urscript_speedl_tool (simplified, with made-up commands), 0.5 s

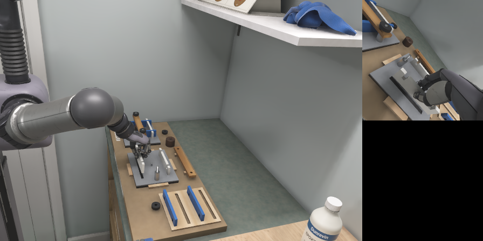R -95 591 865, 1 100 -1, 95 -1 32, 3, tips 13 32 104, 20 47 105, 4 47 105, -8 36 47. Base. Camera 679, 4 45 89, 100 -9 0

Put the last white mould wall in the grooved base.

speedl(in_tool([-0.001, 0.000, 0.009, 0.00, 0.00, 0.00]), a=5)
rq_move(255)
set_thumb([0.000, 0.000, 0.000])
set_index([0.000, 0.000, 0.000])
set_middle([0.000, 0.000, 0.000])
set_ring([0.000, 0.000, 0.000])
set_base([0.000, 0.000, 0.000])
